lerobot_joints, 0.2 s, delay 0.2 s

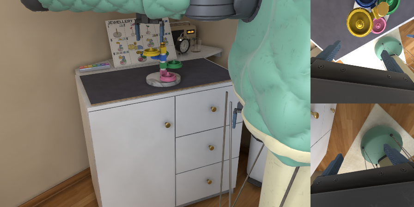R joints 34 42 -79 119 -130 82 -72, 441 -82 656, -14 10 -98, -56 -83 0, 110. L joints 91 64 -94 118 88 -87 22, 679 331 1047, 1 0 -100, -53 -85 -1, 110. Torso joints 729. Camera -634 472 1329, 90 -11 -42, -13 -99 -3
{"right_j1.pos": 34.2, "right_j2.pos": 41.9, "right_j3.pos": -79.2, "right_j4.pos": 119.3, "right_j5.pos": -129.8, "right_j6.pos": 81.9, "right_j7.pos": -71.6, "right_grip.pos": 100, "left_j1.pos": 91.3, "left_j2.pos": 63.6, "left_j3.pos": -94.0, "left_j4.pos": 117.6, "left_j5.pos": 88.3, "left_j6.pos": -86.8, "left_j7.pos": 21.9, "left_grip.pos": 100, "t1.pos": 728.6}

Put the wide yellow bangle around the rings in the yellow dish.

{"right_j1.pos": 34.1, "right_j2.pos": 41.8, "right_j3.pos": -79.2, "right_j4.pos": 118.9, "right_j5.pos": -129.8, "right_j6.pos": 81.7, "right_j7.pos": -71.8, "right_grip.pos": 100, "left_j1.pos": 93.5, "left_j2.pos": 70.2, "left_j3.pos": -92.9, "left_j4.pos": 126.7, "left_j5.pos": 90.6, "left_j6.pos": -89.5, "left_j7.pos": 24.3, "left_grip.pos": 100, "t1.pos": 730.4}
